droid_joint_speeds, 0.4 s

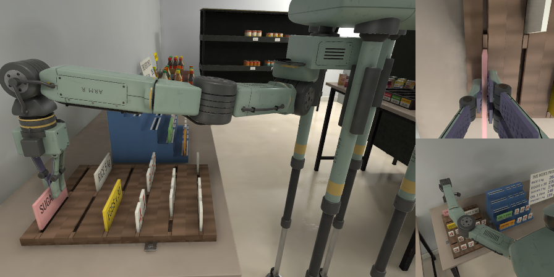R joints -47 97 87 49 86 97 88, 852 262 58, 0 0 -100, -100 0 0, 5. Torso joints 598. Base. Camera 540 790 400, -6 -92 -38, -100 6 3

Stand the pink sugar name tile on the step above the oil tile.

[0.07, 0.30, -0.12, -0.09, -0.13, 0.30, -0.02, 1.00, 0.000, 0.000, 0.000, 0.000]
